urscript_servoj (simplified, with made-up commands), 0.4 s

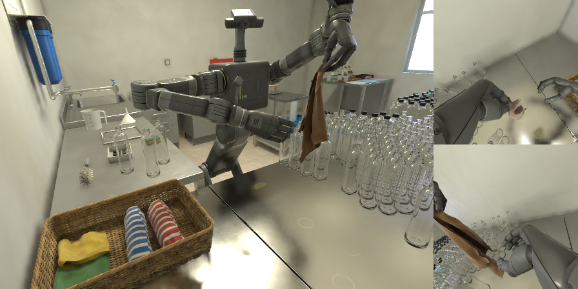R joints 95 78 -101 107 151 -24 10, 474 -223 370, -2 93 -37, 100 2 -1, 26, tips 15 26 124, 21 67 125, 4 67 125, -13 68 122, -27 70 109. L joints 118 1 -81 50 103 -92 54, 503 -77 540, -38 -25 -89, -93 12 36, 0, tips 15 -48 124, 24 -53 127, 4 -50 125, -12 -47 122, -28 -48 109. Torso joints 363. Base. Camera 944 -806 604, -77 52 -38, 57 82 -4
right: servoj([1.6567, 1.3567, -1.7712, 1.8722, 2.6300, -0.4266, 0.1818])
right: rq_move(187)
right: set_thumb([0.015, 0.026, 0.124])
right: set_index([0.021, 0.067, 0.125])
right: set_middle([0.004, 0.067, 0.125])
right: set_ring([-0.013, 0.068, 0.122])
right: set_little([-0.027, 0.070, 0.109])
left: servoj([2.0536, 0.0236, -1.4121, 0.8643, 1.8056, -1.6132, 0.9472])
left: rq_move(255)
left: set_thumb([0.015, -0.048, 0.124])
left: set_index([0.024, -0.053, 0.127])
left: set_middle([0.004, -0.050, 0.125])
left: set_ring([-0.012, -0.047, 0.122])
left: set_little([-0.028, -0.048, 0.109])
set_torso([0.363])
set_base([0.000, 0.000, 0.0000])

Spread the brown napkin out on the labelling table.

right: servoj([1.5206, 1.2751, -1.6532, 1.8306, 2.6241, -0.4522, 0.1285])
right: rq_move(189)
right: set_thumb([0.015, 0.027, 0.124])
right: set_index([0.021, 0.066, 0.125])
left: servoj([2.0247, -0.0309, -1.4209, 0.7225, 1.8528, -1.6130, 0.6778])
left: set_thumb([0.019, -0.076, 0.109])
left: set_index([0.019, -0.033, 0.117])
left: set_middle([0.005, -0.041, 0.121])
left: set_little([-0.028, -0.049, 0.109])
